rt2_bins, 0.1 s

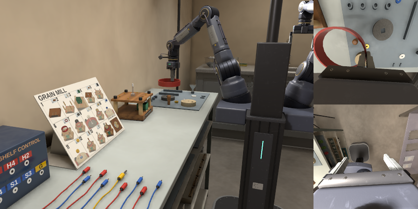R 403 -189 400, 0 0 -100, 0 -100 0, 110. L 251 576 176, 1 0 -100, 100 -7 1, 4. Base. Camera -1413 76 474, 90 33 -27, 35 -94 0

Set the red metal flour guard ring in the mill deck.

0 128 128 128 128 128 128 0 113 137 135 128 128 128 246 128 128 128
